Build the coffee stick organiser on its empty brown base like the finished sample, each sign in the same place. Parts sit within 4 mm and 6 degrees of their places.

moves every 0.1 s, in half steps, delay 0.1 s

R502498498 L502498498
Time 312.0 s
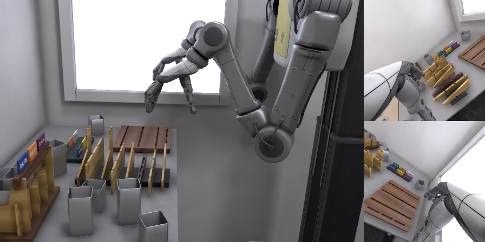C518 R490580624500600500400500505104t509490633i525612635m507613635r489613631e578588639 L496573506500600500600500495104t509510633i525388635m506387635r489387631e570592498

B501503502
B502512507
B504523514
R500496490 L500502490 B507534520
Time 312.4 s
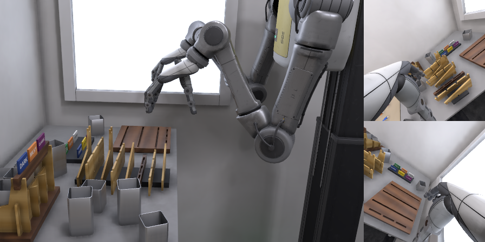C518 R489581620500600499400500504104t509490633i525612635m507613635r489613631e576588636 L496572502500600500600500496104t509510633i525388635m506387635r489387631e569592495

B509544526
B510552531
B510558535
B511561536
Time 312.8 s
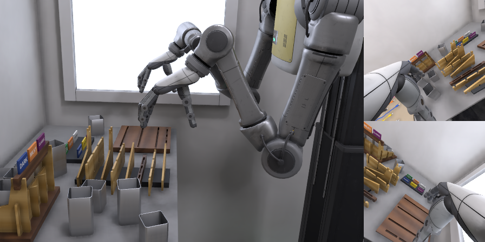C518 R478580588500600500400500495104t509490633i525612635m507613635r489613631e565588615 L495573471500600500600500505104t509510633i525388635m506387635r489387631e570592474

B511563537
B511563537
B511559536
B510554533
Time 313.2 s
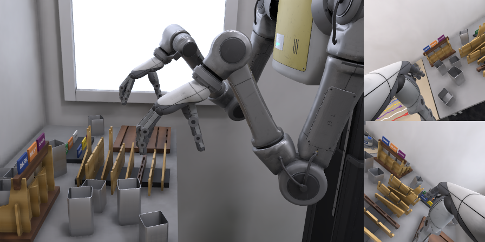C518 R469580546500600500401500484104t509490633i525612635m507613635r489613631e553588582 L500573431500600500599500516104t509510633i525388635m506387635r489387631e573592443

B508547528
B507538522
B506527516
B504516510
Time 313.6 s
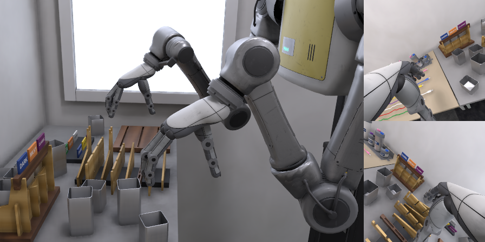C518 R466580514500600501403500476104t509490633i525612635m507613635r489613631e546588556 L505573403500600501597500524104t509510633i525388635m506387635r489387631e578592419

hold
hold
hold
hold
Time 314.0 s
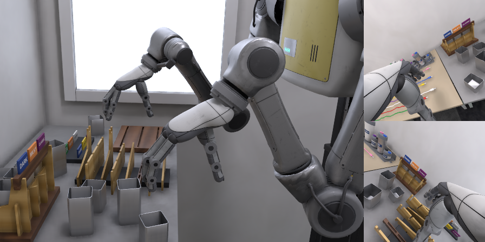C518 R465580512500600500403500475104t509490633i525612635m507613635r489613631e544588551 L506573401500600500597500525104t509510633i525388635m506387635r489387631e579592415

hold
hold
hold
hold
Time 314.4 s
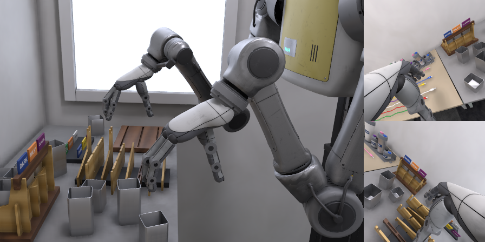C518 R465580511500600500403500475104t509490633i525612635m507613635r489613631e544588551 L506573400500600500597500525104t509510633i525388635m506387635r489387631e579592415

hold
hold
Rr499486501
Rr499458493
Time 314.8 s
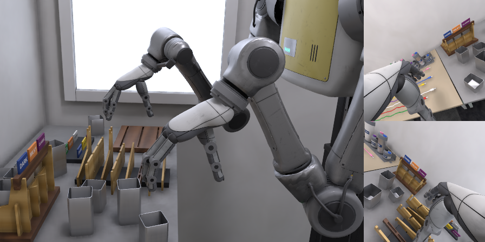C518 R465580511500600500403500475104t509490633i525612635m507613635r489613631e544588551 L506573400500600500597500525104t509510633i525388635m506387635r489387631e579592415

Ri501500500r500436464
Rr501450446
Rr502476455
hold
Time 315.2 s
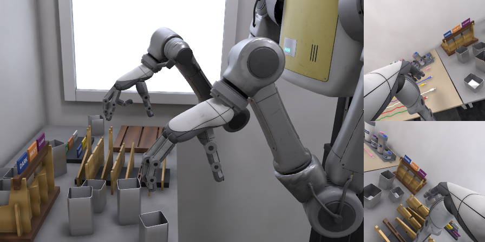C518 R465580511500600500403500475104t509490633i526612635m507613635r488544587e544588551 L506573400500600500597500525104t509510633i525388635m506387635r489387631e579592415

Rr501499493
Rt500503501i500499500m500499500r500501495
R500500500t501506501i500495501m500496500r500501496
R496502502500502500500t501509500i500492500m500493500
